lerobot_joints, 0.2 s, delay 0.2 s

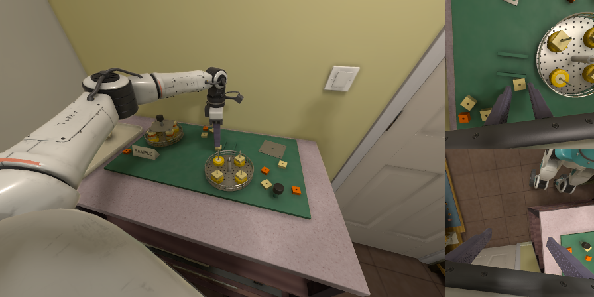R joints 147 52 -121 98 -55 103 -140, 400 -300 263, 0 0 -100, 0 100 0, 128. L joints 100 40 -104 61 -80 87 -39, 585 343 42, 0 0 -100, -86 -52 0, 38. Torso joints 365. Base. Head 32 39. Camera 143 45 431, 66 41 -63, 52 -85 0
{"right_j1.pos": 147.5, "right_j2.pos": 51.9, "right_j3.pos": -120.6, "right_j4.pos": 97.7, "right_j5.pos": -55.3, "right_j6.pos": 103.1, "right_j7.pos": -139.7, "right_grip.pos": 100, "left_j1.pos": 99.6, "left_j2.pos": 40.1, "left_j3.pos": -103.6, "left_j4.pos": 60.8, "left_j5.pos": -79.8, "left_j6.pos": 87.3, "left_j7.pos": -39.3, "left_grip.pos": 30, "t1.pos": 365.2, "forward.pos": 0.0, "left.pos": 0.0, "turn_left.pos": 0.0, "pan.pos": 31.5, "tilt.pos": 39.1}

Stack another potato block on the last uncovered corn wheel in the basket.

{"right_j1.pos": 147.5, "right_j2.pos": 51.9, "right_j3.pos": -120.6, "right_j4.pos": 97.7, "right_j5.pos": -55.3, "right_j6.pos": 103.1, "right_j7.pos": -139.6, "right_grip.pos": 100, "left_j1.pos": 99.4, "left_j2.pos": 40.2, "left_j3.pos": -103.6, "left_j4.pos": 61.2, "left_j5.pos": -80.0, "left_j6.pos": 87.0, "left_j7.pos": -39.1, "left_grip.pos": 33, "t1.pos": 365.2, "forward.pos": 0.0, "left.pos": -0.1, "turn_left.pos": 0.0, "pan.pos": 31.5, "tilt.pos": 39.1}
